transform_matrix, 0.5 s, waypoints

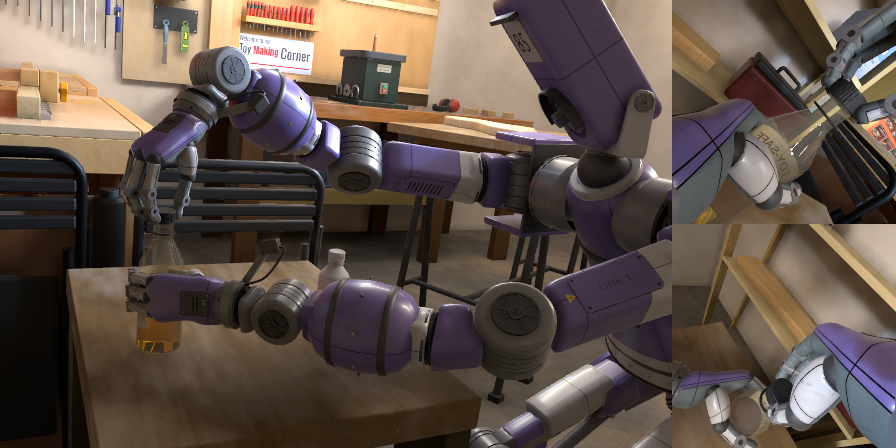R 757 -199 201, 1 0 -100, 87 50 0, 26, tips 15 24 124, 21 65 125, 3 65 125, -13 60 121. L 761 -231 98, 17 -98 -11, -99 -17 -1, 28, tips 14 -21 123, 21 -69 124, 5 -59 124, -13 -67 121. Camera 924 650 410, -44 -87 -23, -90 43 11
right matrix: -0.500 0.866 0.008 0.757 0.866 0.500 -0.003 -0.199 -0.007 0.005 -1.000 0.201; gripper: 0.026; thumb: 0.015 0.024 0.124; index: 0.021 0.065 0.125; middle: 0.003 0.065 0.125; ring: -0.013 0.060 0.121
left matrix: 0.010 -0.985 0.170 0.761 -0.106 -0.170 -0.980 -0.231 0.994 -0.008 -0.107 0.098; gripper: 0.028; thumb: 0.014 -0.021 0.123; index: 0.021 -0.069 0.124; middle: 0.005 -0.059 0.124; ring: -0.013 -0.067 0.121

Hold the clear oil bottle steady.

right matrix: -0.493 0.870 0.001 0.757 0.870 0.493 -0.002 -0.199 -0.002 -0.001 -1.000 0.195; gripper: 0.012; thumb: 0.016 0.042 0.119; index: 0.020 0.055 0.122; middle: 0.004 0.058 0.123; ring: -0.012 0.061 0.122
left matrix: 0.011 -0.987 0.162 0.761 -0.107 -0.163 -0.981 -0.232 0.994 -0.007 -0.107 0.097; gripper: 0.013; thumb: 0.015 -0.036 0.121; index: 0.020 -0.063 0.124; middle: 0.005 -0.053 0.122; ring: -0.013 -0.065 0.120
